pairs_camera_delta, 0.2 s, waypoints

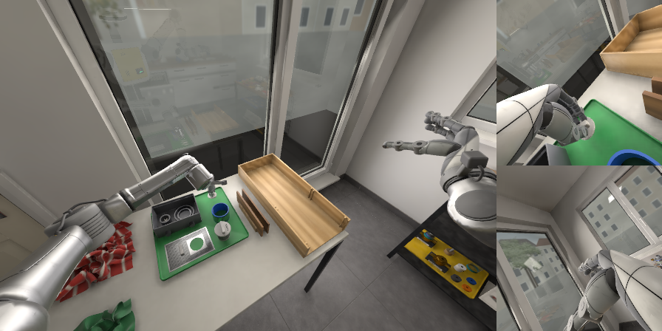R 394 -85 429, -29 -47 83, 87 -50 3, 104, tips 9 -10 133, 25 112 135, 7 113 135, -11 113 131. L -180 133 866, 0 77 64, 17 63 -76, 7, tips 17 -41 134, 26 -64 135, 7 -64 135, -11 -44 64. Base. Camera 720, 0 -77 -64

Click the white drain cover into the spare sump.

R: position x=+0 y=+0 z=-1 rotation rx=+0.0 ry=+0.1 rz=+0.0 | L: position x=-31 y=-22 z=-46 rotation rx=-0.1 ry=-3.9 rz=-3.1 grip=-7 thumb thumb_x=+1 thumb_y=-16 thumb_z=-6 index index_x=-2 index_y=+8 index_z=-3 middle middle_x=-1 middle_y=+7 middle_z=-4 ring ring_x=+0 ring_y=-1 ring_z=-3 | base forward=+0 left=+0 turn_left=+0.0
